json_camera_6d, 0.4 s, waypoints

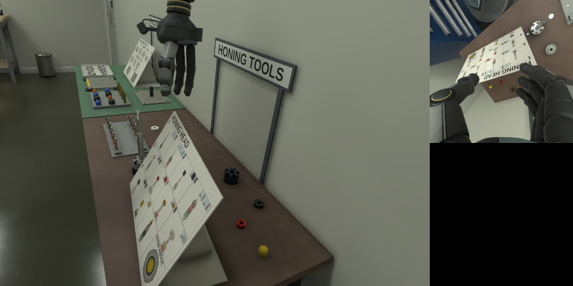R -111 -150 696, -12 96 24, 12 -23 97, 83, tips 0 -60 176, 30 46 178, 0 46 178, -30 46 178. Camera 580, 9 -87 -48
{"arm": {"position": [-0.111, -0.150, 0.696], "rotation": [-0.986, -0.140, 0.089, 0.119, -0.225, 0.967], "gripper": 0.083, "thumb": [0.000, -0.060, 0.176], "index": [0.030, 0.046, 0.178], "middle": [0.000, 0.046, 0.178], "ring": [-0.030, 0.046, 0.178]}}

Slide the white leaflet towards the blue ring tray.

{"arm": {"position": [-0.072, -0.123, 0.680], "rotation": [-0.823, -0.329, 0.462, 0.497, -0.025, 0.867], "gripper": 0.054, "thumb": [0.000, -0.043, 0.176], "index": [0.030, 0.034, 0.178], "middle": [0.000, 0.034, 0.178], "ring": [-0.030, 0.034, 0.178]}}
